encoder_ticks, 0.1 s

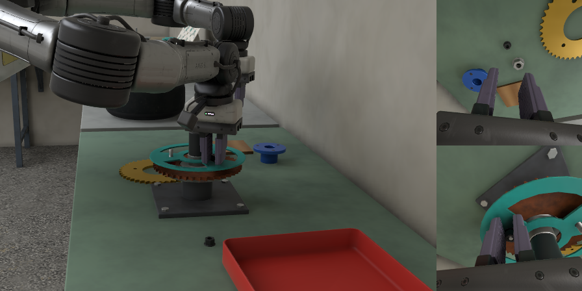R joints 77 46 -89 110 79 -81 -7, 486 -193 110, 3 6 -100, -95 32 0, 14. L joints 86 22 -91 92 86 -87 -41, 534 45 161, 0 0 -100, -92 38 0, 30. Torso joints 371. Base. Camera 419 -1238 418, 7 96 -27, 100 -6 3
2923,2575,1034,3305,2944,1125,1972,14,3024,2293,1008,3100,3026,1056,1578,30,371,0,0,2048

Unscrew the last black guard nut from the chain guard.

2931,2567,1028,3280,2971,1124,1667,7,3024,2293,1008,3100,3026,1056,1578,30,371,0,0,2048
